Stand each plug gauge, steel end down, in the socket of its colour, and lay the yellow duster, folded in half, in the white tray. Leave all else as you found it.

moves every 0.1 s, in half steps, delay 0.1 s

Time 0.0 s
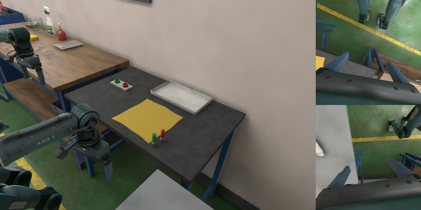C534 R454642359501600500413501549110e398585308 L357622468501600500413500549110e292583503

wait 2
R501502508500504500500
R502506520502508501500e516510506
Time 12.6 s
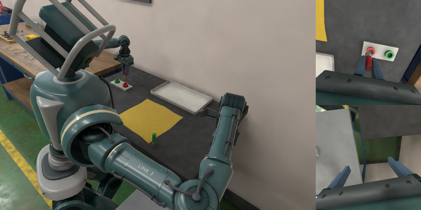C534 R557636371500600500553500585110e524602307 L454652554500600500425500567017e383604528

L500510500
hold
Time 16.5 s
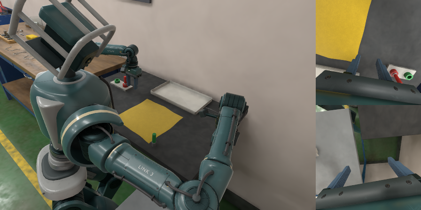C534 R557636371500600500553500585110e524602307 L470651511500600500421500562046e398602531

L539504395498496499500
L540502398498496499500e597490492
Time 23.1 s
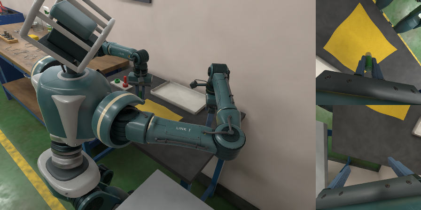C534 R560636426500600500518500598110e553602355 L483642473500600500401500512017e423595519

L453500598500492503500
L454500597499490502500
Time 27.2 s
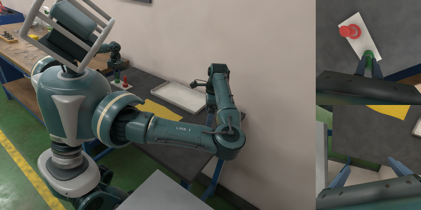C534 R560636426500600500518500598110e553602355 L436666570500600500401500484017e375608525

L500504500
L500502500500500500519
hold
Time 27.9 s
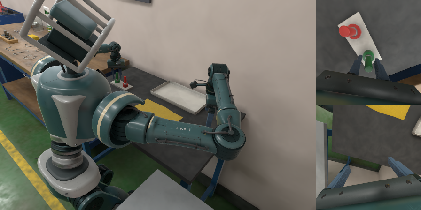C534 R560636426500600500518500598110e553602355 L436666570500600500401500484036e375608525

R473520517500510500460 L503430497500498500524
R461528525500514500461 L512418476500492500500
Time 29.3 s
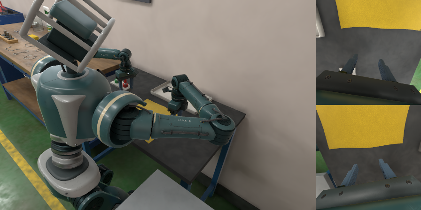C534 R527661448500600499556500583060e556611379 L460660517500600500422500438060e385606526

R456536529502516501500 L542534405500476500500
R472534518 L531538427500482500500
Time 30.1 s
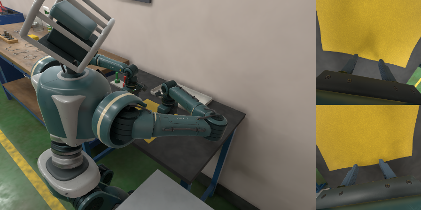C534 R518672455500600500565500576060e554617389 L470672496500600500435500424060e401612525

hold
R498502499 L500502500
R500516497500502500500 L503516500500502500500
R499532494500504500500 L506530499500504500500
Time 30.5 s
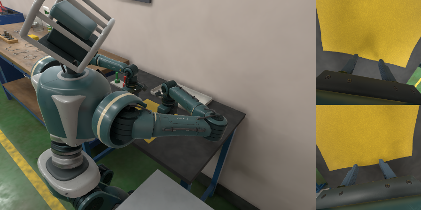C534 R518672455500600500565500576060e554617389 L470672496500600500435500424060e401612525

R498536496 L506534499
R498530499 L503528500
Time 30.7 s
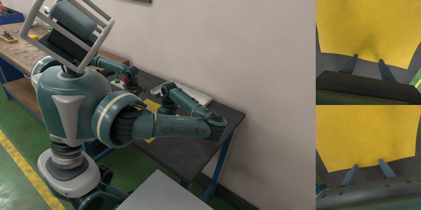C534 R518675454500600500566500575060e554618388 L470675495500600500434500425060e402614525

R500518500 L501518498
L500512500
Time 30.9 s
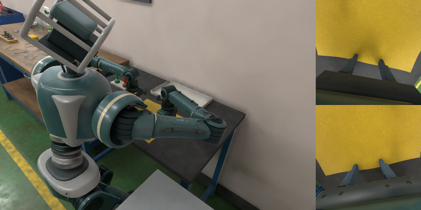C534 R518678454500600500566500575060e553620388 L471677495500600501434500425060e402615525

hold
R500512500500500500490 L500512500499500502490
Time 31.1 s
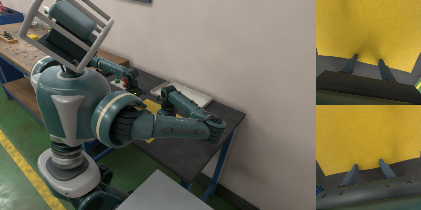C534 R518678454500600500566500575060e553620388 L471677495500600501434501425060e402615525

R500512500500500500490 L500512500499500502490
R502514501500502500490 L500514500499500502490
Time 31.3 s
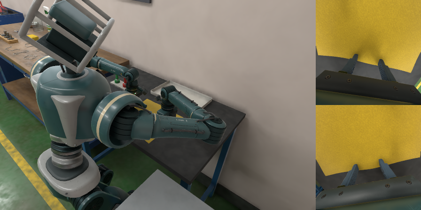C534 R518678454500600500566500575057e553620388 L471677495500600501434501425056e402615525

R503514500500502500490 L498514499499500502490
R503514500500500500490 L498514499499500502490
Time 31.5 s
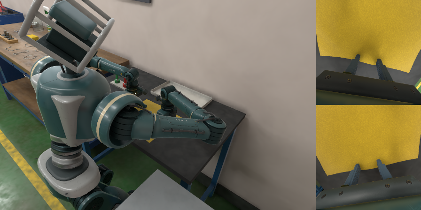C534 R518678454500600500566500575049e553620388 L471677495501600501434501425048e402615525

R504514501498500499490 L499514502499500502490
R504514501498500499490 L499514502499500502490
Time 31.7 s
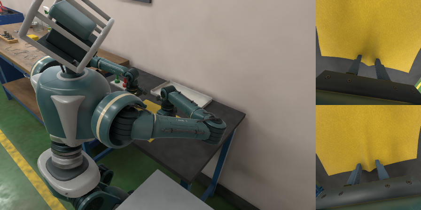C534 R517678454500600500566500575040e553620388 L471677495501600501434501425040e402615525

R503514500500500500490 L499514502499500502490
R503514500500500500490 L497514500499500502490
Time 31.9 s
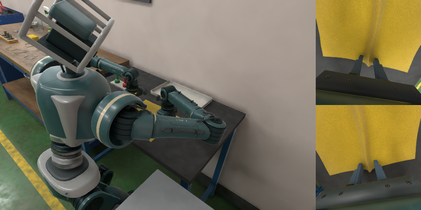C534 R518678454500600500566500575032e553620388 L471677495501600501434501425031e402615525

R503514500498500499490 L497514500499500502490
R503512500498502499490 L497512500499500502490
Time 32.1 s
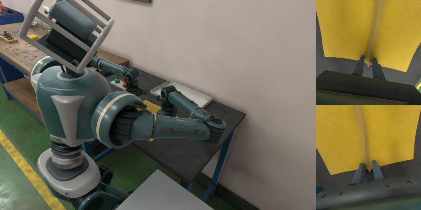C534 R518678454500600501566500575024e553620388 L471677495501600501433501425023e402615525

R503506500500502500491 L499506502499500502491
R503500500500500500493 L499500502499500502493
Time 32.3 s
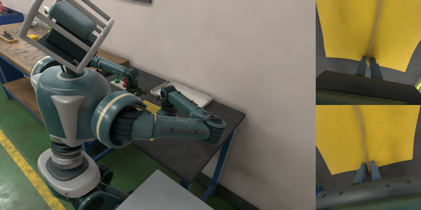C534 R518678454500600500566500575015e553620388 L471677495501600500433501425014e402615525

R503498500500500500495 L497498500
R502498501 L499498502502500501495
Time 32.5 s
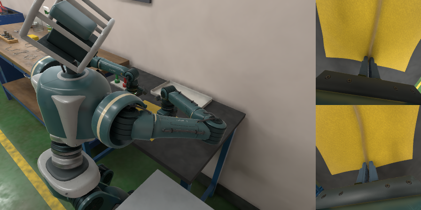C534 R518678454500600500566500575003e553620387 L471677495500600500433500425004e402615525

hold
L500500500500500500500
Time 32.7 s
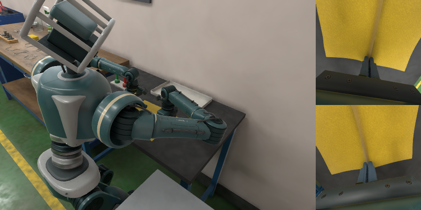C534 R518677454500600500567500575003e553620387 L471677495500600500433500425002e402615525

hold
R500492500 L499494502
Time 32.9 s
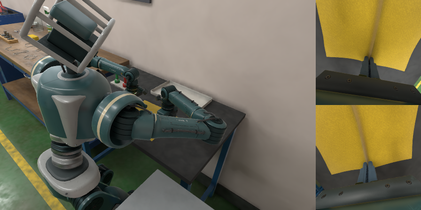C534 R518677454500600500567500575003e553620387 L471677495500600500433500425002e402615525

R505464504504500495500 L503466505503500497500
R508434506506500492500 L507434511508500494500
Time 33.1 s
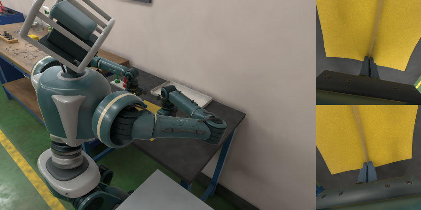C534 R518677454500600500567500575003e553620388 L471676495500600500433500425002e402615525

R511408509510500490500e507454501 L508408512512500492500e495448503
R513396513510500490500e507448501 L509398515513500490500e495442506
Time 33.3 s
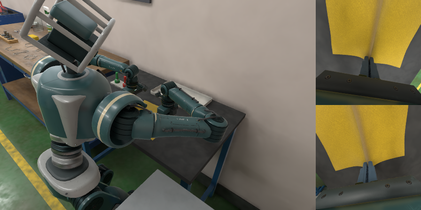C534 R519670455502600503567496575003e554617388 L472670496503600502433504425002e401612525

R516394515512500489500e503450505 L510394519512500489500
R521398522513500487500e502450507 L517398527512500489500
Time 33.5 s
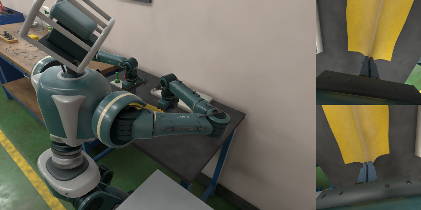C534 R520656456507599508566489574003e555609388 L473656498508599508434511426002e400603526

R536408538514500486500 L533410542516498487500
R552426556515500484500 L549430561519498487500
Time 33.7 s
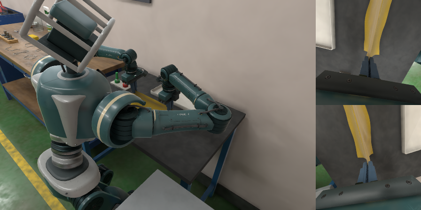C534 R522648458510599512566484574003e555606388 L474648500511599511434516426002e400600526

R567452573518498484500 L562456576520498485500
R575476585518498484500 L570478585520498485500
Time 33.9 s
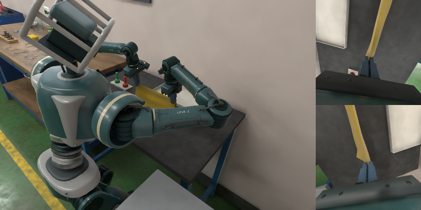C534 R527640464515597518565476573003e555602390 L479640506516597517436523427002e401596525

R577492589517500483500 L571492590520498485500
R580500589517500483500e492502532 L573500591520500485500
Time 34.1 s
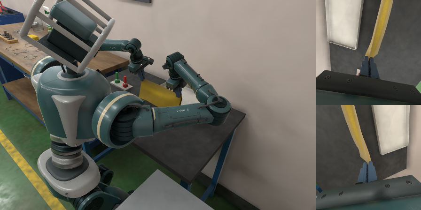C534 R536636475521594526562466571003e553602395 L488636516522594525438533429002e405596525

R580504589518498484500e492502529 L573504591518500484500
R578504587518498484500e490504531 L573504588518498484500
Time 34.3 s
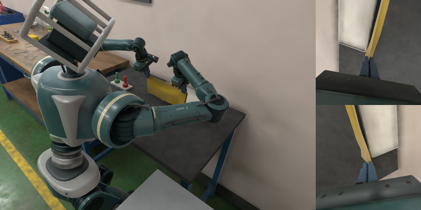C534 R542636482525592530560461569003e553602397 L494636523526592530440539431002e407596524

R578502587517498483500e487508538 L571506590519498487500
R578500587517500483500e483506546 L573504591520498485500
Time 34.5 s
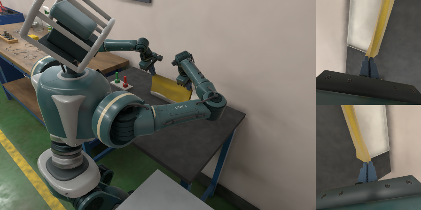C534 R550636491530588536558453567003e552602400 L502636532531589535442546433002e411597524

R578502587517500486500e480506546 L573504591520498485500
R580502589518498484500e477508553 L573502591518498484500
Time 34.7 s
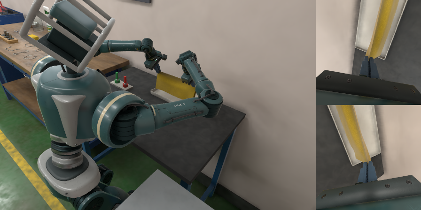C534 R558636500534585541555447564003e550602405 L509636541535585540445553435002e415598522

R580502589517498483500e471510554 L573502588518500484500
R572510582515498484500e467512556 L566510583519500487500
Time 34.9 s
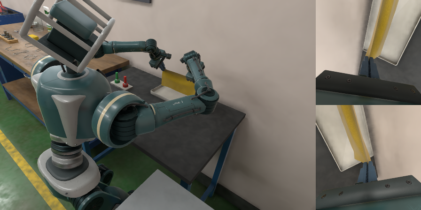C534 R566636510538580546552440561003e548603410 L517636551539580546449560438002e421599520

R553534559509500492500e469518550 L546536561509498495500
R530562530498500499500e475526534 L523564532499498502500
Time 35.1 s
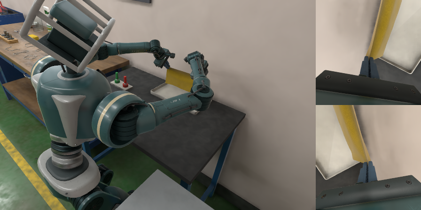C534 R573636519541576551549435558003e544604416 L524636559543575550452566442002e427600518

R503578497489500507500e489528517 L497578500491500508500
R483584473484500513500 L478584477486500514500
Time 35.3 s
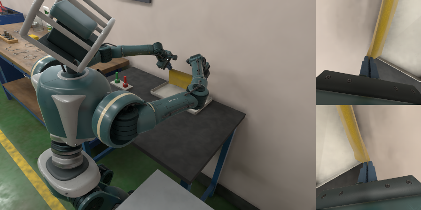C534 R576642522541576551549435558003e541606421 L527642563542576550452565441002e431603515

R473578460483500514500 L467576465483500517500
R469572456480500515500 L465572458482500516500
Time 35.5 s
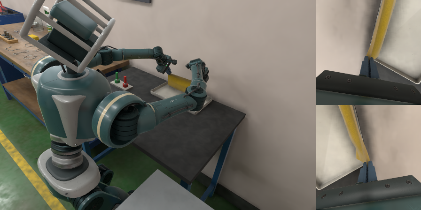C534 R574651520538580546551440562003e541609421 L525651561539580546449560438002e431607515

R467566455480500515500 L463564460482500516500
R467558458484502513500 L464558462484498513500
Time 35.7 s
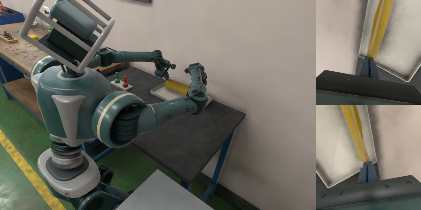C534 R571658516533585541554447565003e542612419 L522658556534585541446553435002e430609516

R472554459488502508500 L466552462490500510500
R474550463492500504500e513514475 L468548466492500506500
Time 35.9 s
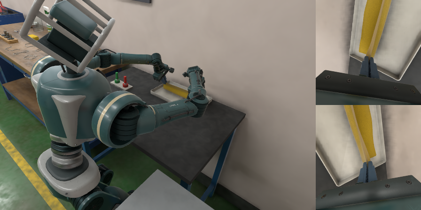C534 R567664511529589536557454568003e543615417 L518664552530588536444547432002e428611517

R475544467495500503500 L471542469495500506500
R480538471495500503500 L473538473495500506500
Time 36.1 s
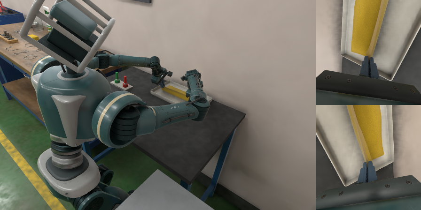C534 R564669508528590534557457569003e544616414 L515669548528590533443544431002e425613518

R488524480 L484524485
L493510496
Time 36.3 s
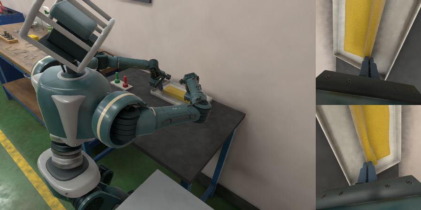C534 R562672505526591532558458570003e545618412 L513672545527591532442542430002e424615519

hold
hold
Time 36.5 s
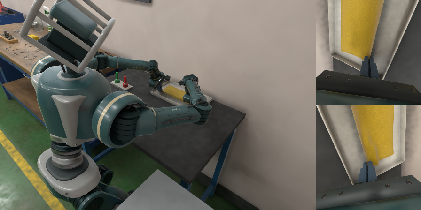C534 R561673504526591532558459570003e545618412 L512674544526591531441541430002e423615519

hold
R504502498499500502523 L499502502500498500524
hold
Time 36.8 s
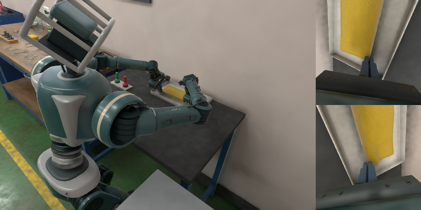C534 R561673504526591532558459570003e545618412 L512674544526591531441541430002e423615519

R500502500500500500500
hold
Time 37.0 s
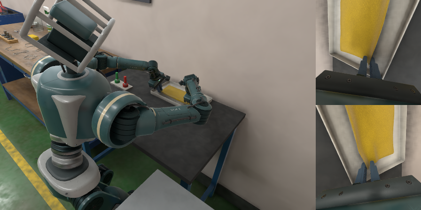C534 R562674504525591531558460570016e545618412 L512674545526591531442541429014e423615519

hold
hold
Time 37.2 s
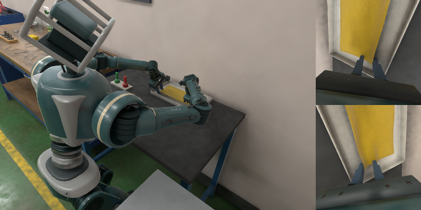C534 R561674504526591531558459570026e545618412 L512674545526591531442541429026e423615519

R498490499 L500490500
R497464497 L497464497
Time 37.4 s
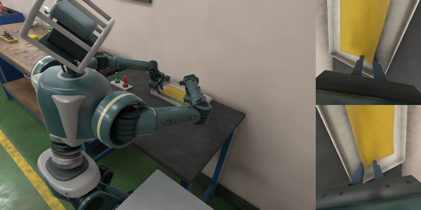C534 R561674504526591531558459570026e545618412 L512674545526591531442541429026e423615519

R492438491500500500514 L492436491500500500514
R485422480 L485420480
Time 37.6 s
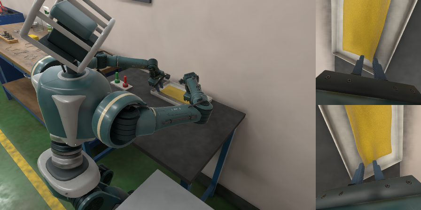C534 R561669503526591532558459570026e546617411 L511669544526591531442541429027e422614519

R473424467 L473424467
R460436451e522470461 L460436451
